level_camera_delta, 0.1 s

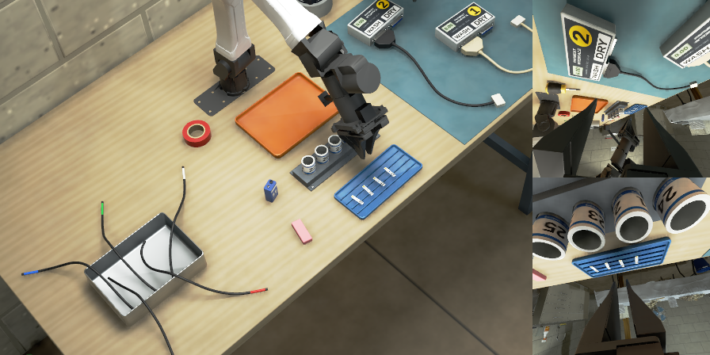R 56 1465 1091, 39 79 -48, 77 1 64, 16. L 160 1409 1484, -17 80 -57, 85 -17 -50, 75. Camera 1538, -8 81 58, 100 10 0

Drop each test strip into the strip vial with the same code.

R530518498509499508500
